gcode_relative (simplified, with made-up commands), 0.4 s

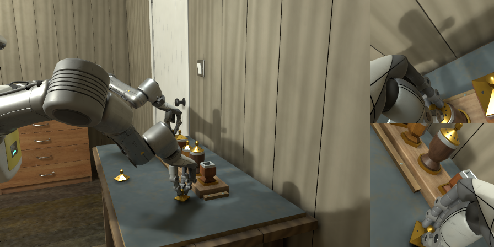R 636 -232 871, 0 0 -100, 87 50 0, 6, tips 16 38 135, 26 61 135, 7 60 135, -11 43 66. L 748 196 967, 1 3 -100, -97 -26 -2, 4, tips 16 -37 134, 25 -55 135, 6 -61 135, -11 -46 60. Base. Camera 335 -1102 1295, 33 92 -21, 94 -34 -1

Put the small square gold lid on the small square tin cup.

T1 G91 G1 X2.3 Y0.0 Z32.9 A0.0 B0.0 C-2.4 S0.0
T1 M100 (ring) 0.0 1.0 -1.8
T2 G91 G1 X0.3 Y-0.4 Z-1.1 A0.0 B0.0 C0.0 S6.3
T2 M100 (thumb) 3.0 9.0 1.8
T2 M100 (index) 1.0 -5.0 1.5
T2 M100 (middle) -0.2 -6.6 2.0
